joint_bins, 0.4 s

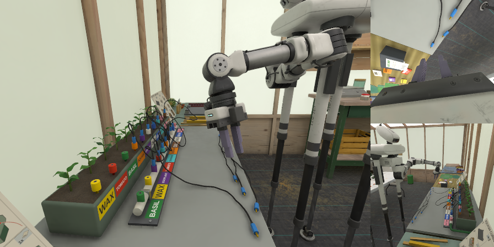R joints -94 108 103 83 -93 -89 61, 542 520 203, -21 23 -95, -75 -66 1, 30. Torso joints 685. Base. Camera 630 975 413, 9 -96 -28, -100 -8 -2

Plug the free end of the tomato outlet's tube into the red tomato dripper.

118 121 151 149 178 157 151 70 128 128 128 128
